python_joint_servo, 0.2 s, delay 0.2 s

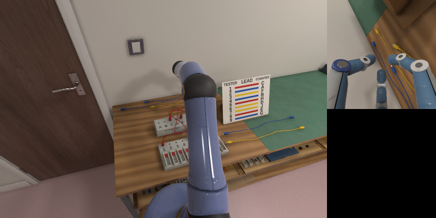R joints 12 43 0 71 -52 49 -88, 684 -279 985, 27 -66 -70, -15 69 -71, 25, tips 0 -21 146, 18 11 146, -18 10 147. Torso joints 480. Base. Head -15 44. Camera 20 129 1509, 70 -19 -69, -26 -97 0
arm.servo_j([0.202, 0.752, 0.002, 1.243, -0.902, 0.859, -1.528])
arm.gripper.move(0.025)
arm.move_thumb(0.000, -0.021, 0.146)
arm.move_index(0.018, 0.011, 0.146)
arm.move_middle(-0.018, 0.010, 0.147)
torso.move(0.480)
base.move(0.000, 0.000, 0.000)
head.move(-0.264, 0.766)

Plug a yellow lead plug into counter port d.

arm.servo_j([0.121, 0.994, -0.120, 1.187, -1.061, 0.764, -1.341])
arm.move_middle(-0.018, 0.011, 0.147)
